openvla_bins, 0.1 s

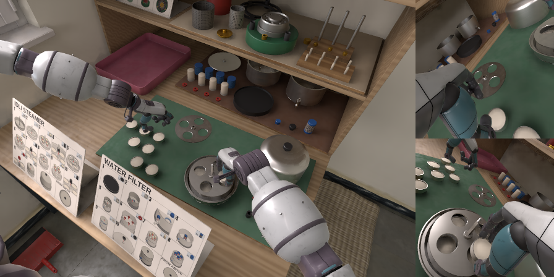R 66 135 935, -5 63 77, -22 -76 61, 46, tips 21 23 153, 34 89 155, 9 89 154. L -221 -48 1097, -4 62 78, -87 36 -33, 22, tips 25 -28 133, 25 -88 135, 8 -54 93. Base. Camera 926, 3 -63 -77

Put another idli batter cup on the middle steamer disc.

128 131 132 128 128 128 67 128 128 128 128 128 128 128 128 128 128 128 128 128 128 128 47 128 128 128 128 128 128 128 128 128 128 128 128
